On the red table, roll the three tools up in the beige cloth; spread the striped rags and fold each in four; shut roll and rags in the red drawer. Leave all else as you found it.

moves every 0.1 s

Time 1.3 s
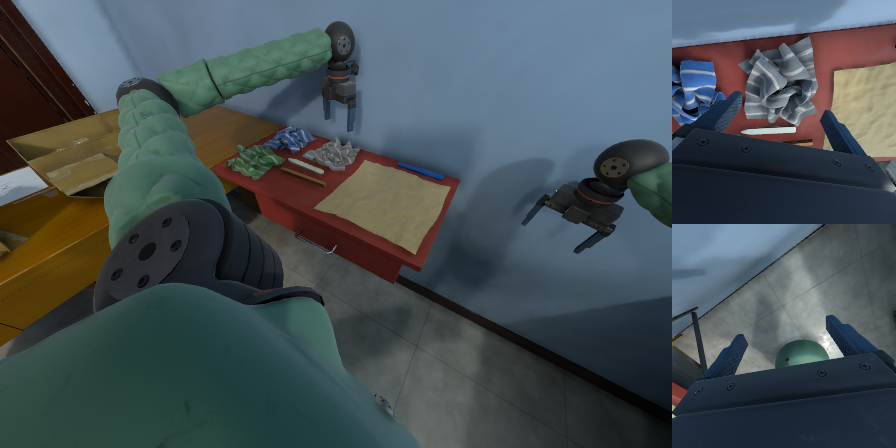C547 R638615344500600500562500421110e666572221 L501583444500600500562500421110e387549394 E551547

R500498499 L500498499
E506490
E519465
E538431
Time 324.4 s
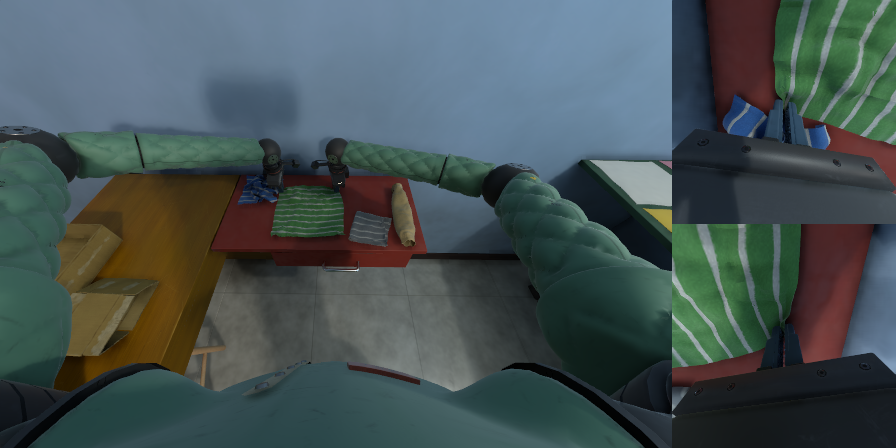C551 R500668429497599517486483598005e607595353 L441667430500598518498518402006e353564342 E500552

hold
hold
L500502498
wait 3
R501497498500501501500 L501497498
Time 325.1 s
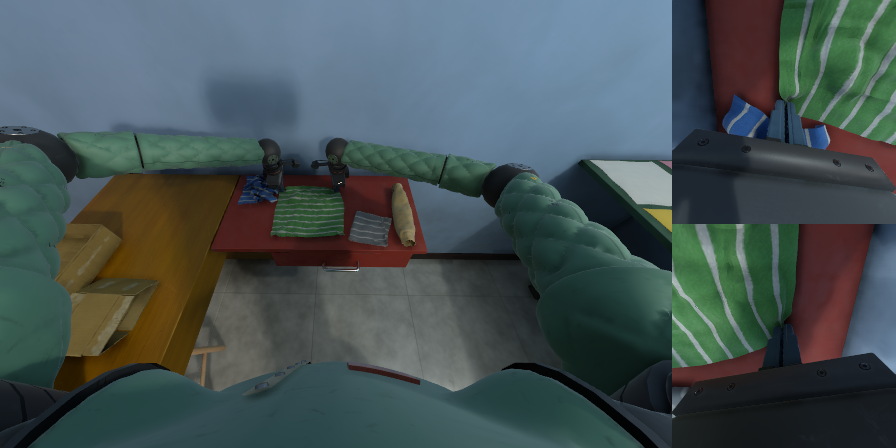C551 R500668429497599517486483598002e607595352 L441667429500598518498518402002e353564342 E500552

R502491498500502502500 L501492498499500499500
R502484498500503504500 L502484499499501497500
R502477496501504504500 L502478498500501496500
R503475493502505504500 L503475495502501496500
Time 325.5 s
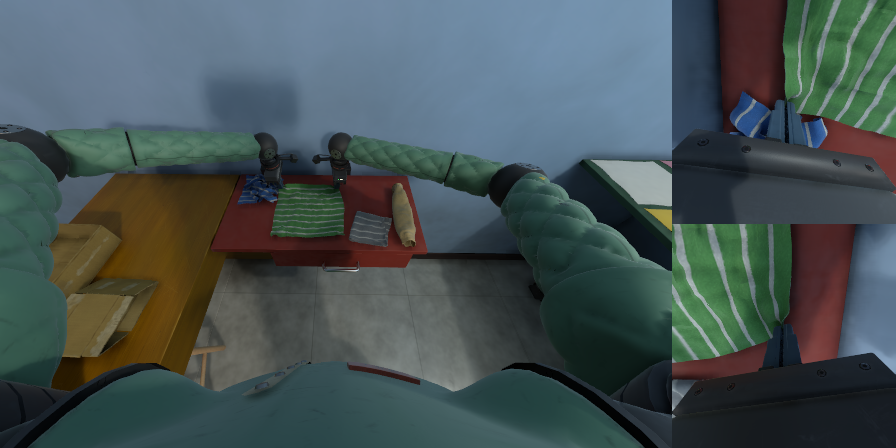C552 R500661427494598518492482598002e610594350 L442661428505598517497517402002e351563339 E500552

R505478491503506504500 L503478492503501496500
R506481488504506504500 L502481489504501496500
R505483485504505504500 L502483487504500497500e491497492
R505484484505504503500 L502483485505500498500e491496492
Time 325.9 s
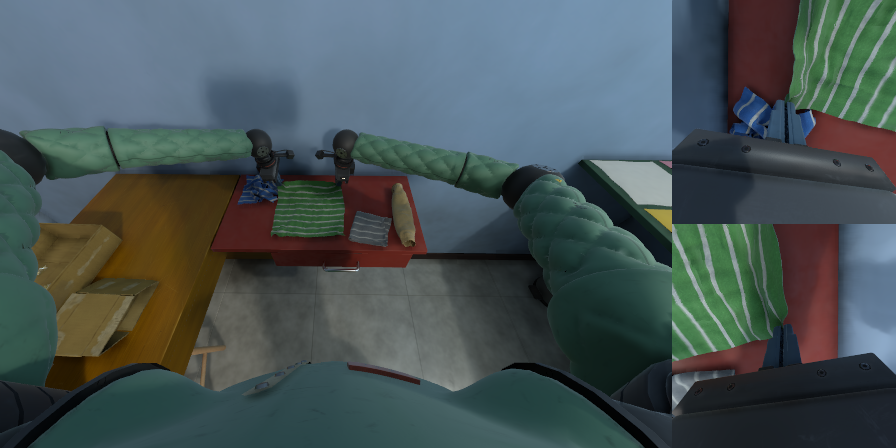C552 R502654423490597524500476597002e617593348 L442654424510597523498523403002e345561335 E500552

R503484483506502501500 L503483484506500499500e491495492
R503485483506501500500 L502485482506500499500
R502485482506500500500 L502485482507500499500
R502488481507500500500 L501488481507500500500
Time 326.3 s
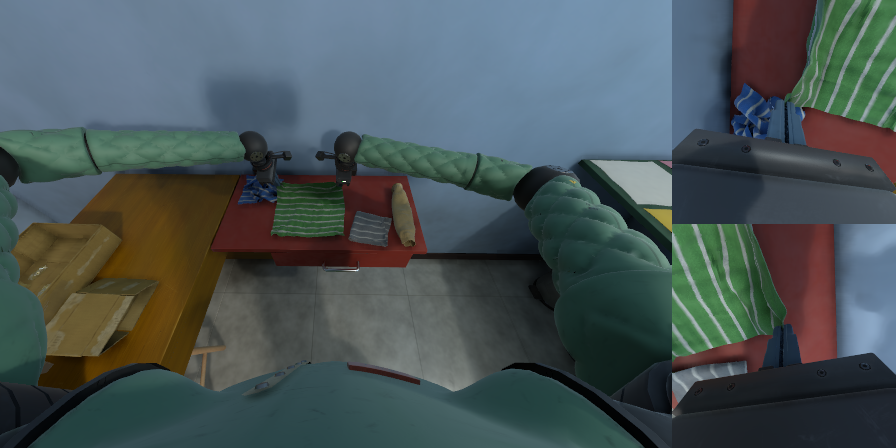C552 R503648416490594533502467595002e623592345 L443648418511594532498532405002e339558330 E500552

R502490480507500500500e508499496 L502489480507500500500
R502492479508500500500e506500496 L502492479507500500500
R502493479508500500500e507502495 L501493479508500500500
R501495479509500500500 L501495478509500500500
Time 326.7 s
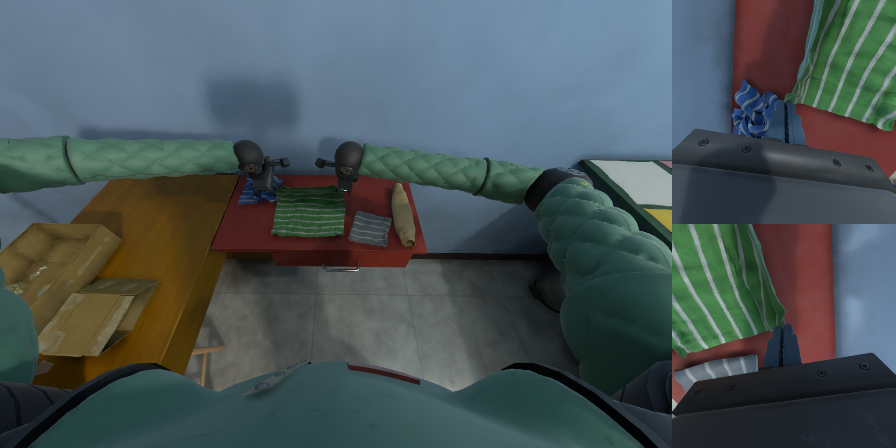C551 R503645408490590543502457590002e627591343 L443645409511590542498543410002e334558324 E500552

R501496479509500500500 L501496479509500500500
R501497478509500500500 L501496478509500500500
R501498478509500500500 L501496478509500500500
R500500479508500500500 L501500479508500500500
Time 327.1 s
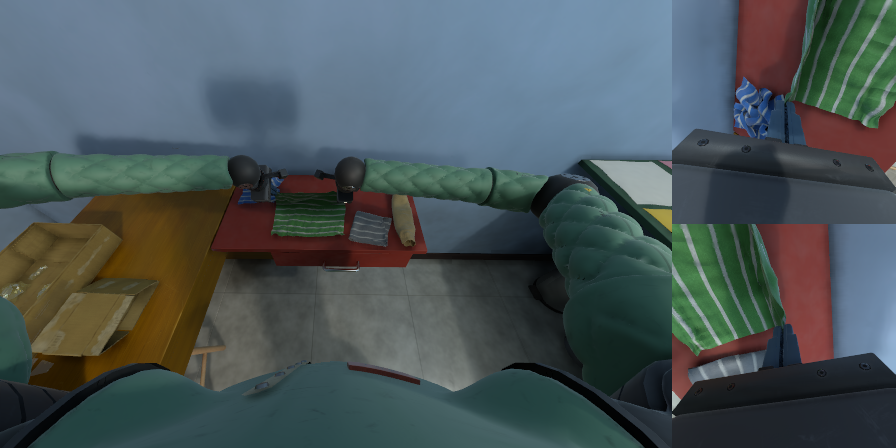C551 R503644399490583554502446584002e631593340 L443644401511584553498554416002e329561318 E500552

R500503479508500500500 L501503479508500500500e494509491
R501506480508500500500 L501506480508501500500e497509493
R501508480508500500500 L501508480508501500500
R501509481507501500500 L500509481507500500500
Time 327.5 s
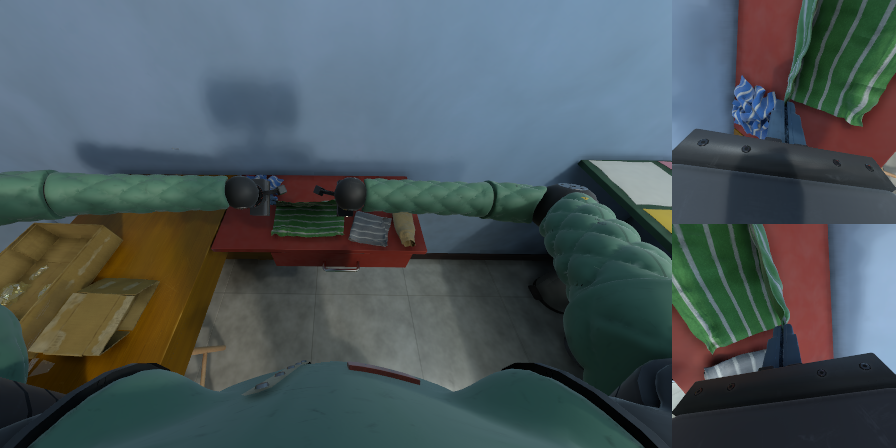C551 R503648391491577563502437577002e632598337 L442647393512577562498563422002e326565313 E500552

R500511481507500500500 L500510481507500500500
R500511482508500500500 L501510482508500500500
R501511483508500500500e500512494 L501512482508500500500
R501513483507500500500e498512495 L501513483508500500500
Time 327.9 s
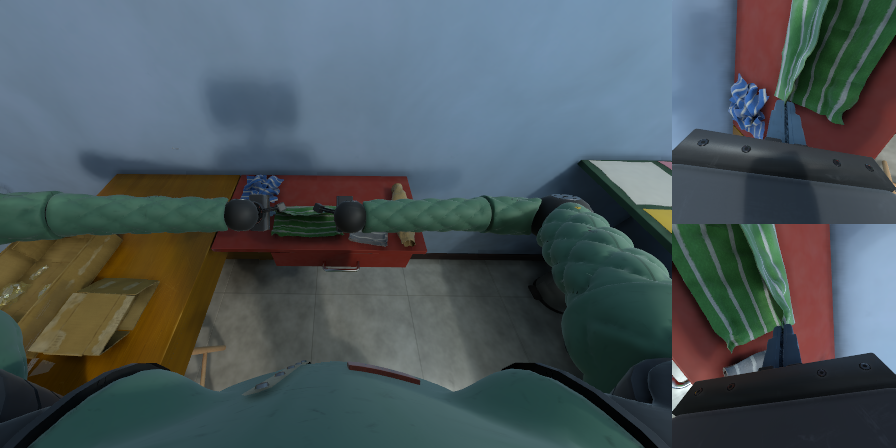C551 R503653384491570571502429570002e632604334 L442652386512570570498571429002e324571309 E500552

R501513484507500500500 L500513484507500500500
R501514484507500500500 L500513485507500500500
R501514485507500500500 L501513485507500500500
R501516486507500500500 L501515484507500500500
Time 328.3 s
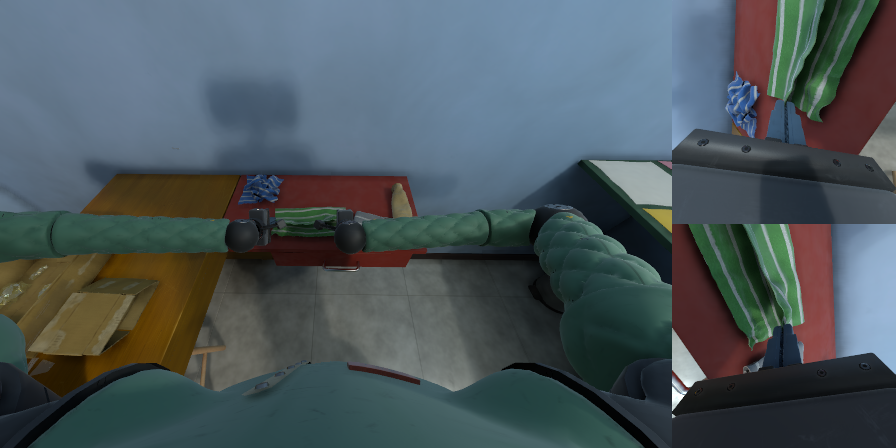C551 R503659378491563577501422563002e632609331 L442658380512563576498577436002e323578305 E500552

R500515486506500500500 L501515485506500500500e502513498
R500513488505500500500 L501513488504500500500
R501509491 L501509492503500500500
hold
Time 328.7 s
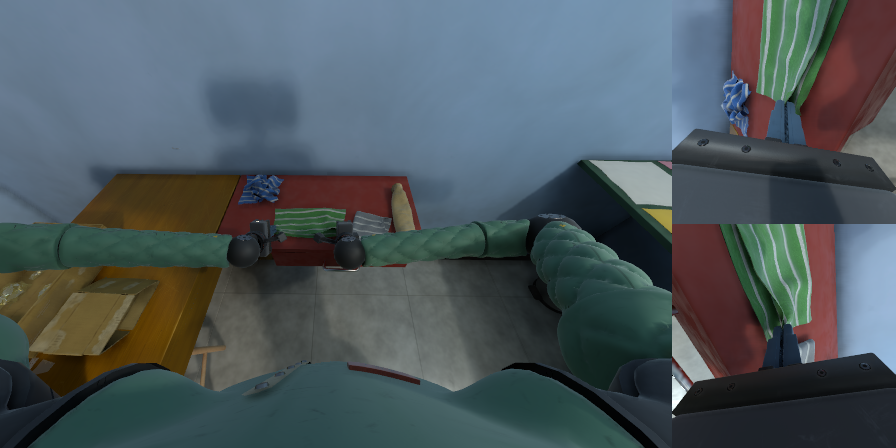C551 R503664374491559581501419559002e632615329 L442664376512559580498581441002e323582304 E500552

R501500498 L501500498
R500499499
hold
hold
R501496498501500500513 L500496498500500500513
